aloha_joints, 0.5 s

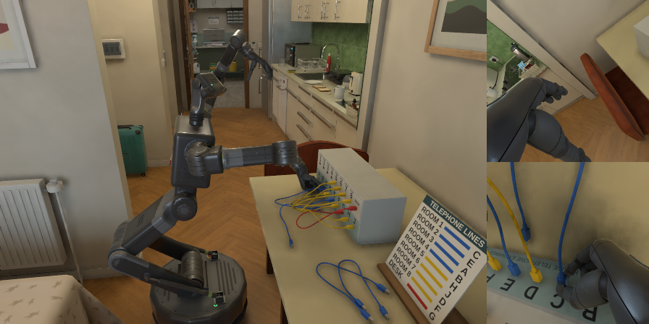R joints 106 12 -114 89 58 -98 -58, 590 -161 847, 70 -71 -7, -12 -2 -99, 0, tips 18 37 124, 18 58 125, 7 45 63, -10 43 56, -22 42 51. L joints 155 52 -83 87 101 -112 38, 399 301 1266, 0 0 -100, -100 0 0, 96, tips 15 12 123, 21 -106 124, 4 -106 125, -13 -107 122, -28 -104 102. Torso joints 179. Base. Camera 50 -1405 1557, 14 91 -40, 99 -16 -2
[2.709, 0.912, -1.448, 1.524, 1.764, -1.955, 0.663, 1.00, 0.015, 0.012, 0.123, 0.021, -0.106, 0.124, 0.004, -0.106, 0.125, -0.013, -0.107, 0.122, -0.028, -0.104, 0.102, 1.855, 0.216, -1.998, 1.560, 1.012, -1.705, -1.011, 0.00, 0.018, 0.037, 0.124, 0.018, 0.058, 0.125, 0.007, 0.045, 0.063, -0.010, 0.043, 0.056, -0.022, 0.042, 0.051, 0.179, 0.000, 0.000, 0.000]

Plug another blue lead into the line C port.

[2.707, 0.911, -1.449, 1.523, 1.763, -1.953, 0.661, 1.00, 0.015, 0.012, 0.123, 0.021, -0.106, 0.124, 0.004, -0.106, 0.125, -0.013, -0.107, 0.122, -0.028, -0.104, 0.102, 1.853, 0.208, -1.994, 1.506, 1.025, -1.690, -1.065, 0.00, 0.020, 0.073, 0.104, 0.024, 0.022, 0.102, 0.007, 0.045, 0.063, -0.010, 0.043, 0.056, -0.021, 0.042, 0.051, 0.179, 0.000, 0.000, 0.000]
